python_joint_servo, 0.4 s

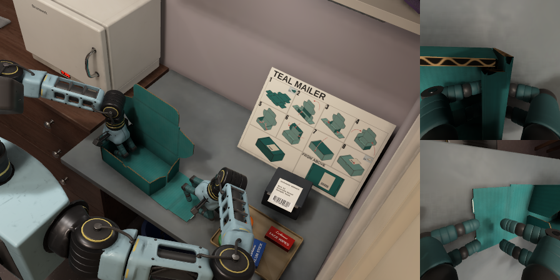R joints 74 67 -91 101 -74 59 119, 462 -235 22, 4 47 -88, 7 88 47, 27, tips 19 -22 109, 19 22 109, -19 22 109, -19 -22 109. L joints 79 29 -97 88 -100 77 146, 488 101 -9, 1 0 -100, 8 100 0, 5, tips 19 11 107, 19 -11 105, -19 -11 105, -19 10 107. Torso joints 697. Base. Camera -191 -603 1139, 59 32 -74, 55 -83 9
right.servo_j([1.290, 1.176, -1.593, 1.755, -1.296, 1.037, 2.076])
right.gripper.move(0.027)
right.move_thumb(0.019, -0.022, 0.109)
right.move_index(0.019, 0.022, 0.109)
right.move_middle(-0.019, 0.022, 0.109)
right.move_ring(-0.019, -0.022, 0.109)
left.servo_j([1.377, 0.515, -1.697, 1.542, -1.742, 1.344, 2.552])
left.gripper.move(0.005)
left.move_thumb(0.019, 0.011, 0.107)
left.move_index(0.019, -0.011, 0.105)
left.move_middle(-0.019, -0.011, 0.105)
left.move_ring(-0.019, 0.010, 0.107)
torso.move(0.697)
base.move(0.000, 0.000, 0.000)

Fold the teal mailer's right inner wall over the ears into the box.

right.servo_j([1.255, 1.173, -1.605, 1.733, -1.300, 0.999, 2.055])
right.gripper.move(0.028)
right.move_thumb(0.019, -0.022, 0.110)
right.move_middle(-0.019, 0.023, 0.109)
left.servo_j([1.364, 0.496, -1.702, 1.517, -1.746, 1.335, 2.548])
left.gripper.move(0.000)
left.move_thumb(0.019, 0.008, 0.105)
left.move_index(0.019, -0.008, 0.104)
left.move_middle(-0.019, -0.008, 0.104)
left.move_ring(-0.019, 0.005, 0.103)
base.move(0.000, 0.000, 0.001)
